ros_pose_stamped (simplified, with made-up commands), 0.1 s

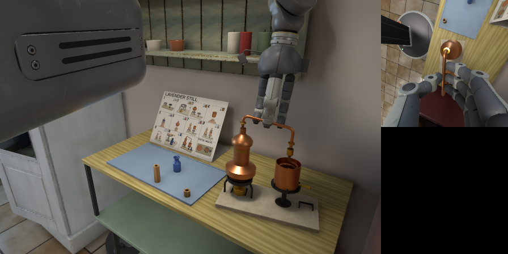R 551 -202 258, -20 8 -98, 98 -2 -20, 3, tips 0 -16 175, 30 10 178, 0 10 178, -30 10 177. Base. Camera -84 -228 484, 87 33 -38, 34 -94 -2
pose: {position: {x: 0.5510, y: -0.2021, z: 0.2580}, orientation: {x: -0.714, y: -0.692, z: 0.043, w: 0.098}}
gripper: {position: 0.0028}
thumb: {thumb_x: 0.0000, thumb_y: -0.0159, thumb_z: 0.1753}
index: {index_x: 0.0303, index_y: 0.0095, index_z: 0.1776}
middle: {middle_x: 0.0000, middle_y: 0.0102, middle_z: 0.1779}
ring: {ring_x: -0.0303, ring_y: 0.0104, ring_z: 0.1774}
base: {forward: 0.0000, left: 0.0000, turn_left: 0.000}

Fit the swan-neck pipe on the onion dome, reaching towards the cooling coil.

pose: {position: {x: 0.5510, y: -0.2023, z: 0.2524}, orientation: {x: -0.714, y: -0.692, z: 0.043, w: 0.097}}
gripper: {position: 0.0000}
thumb: {thumb_x: 0.0000, thumb_y: -0.0053, thumb_z: 0.1709}
index: {index_x: 0.0303, index_y: 0.0040, index_z: 0.1755}
middle: {middle_x: 0.0000, middle_y: 0.0037, middle_z: 0.1758}
ring: {ring_x: -0.0303, ring_y: 0.0043, ring_z: 0.1751}
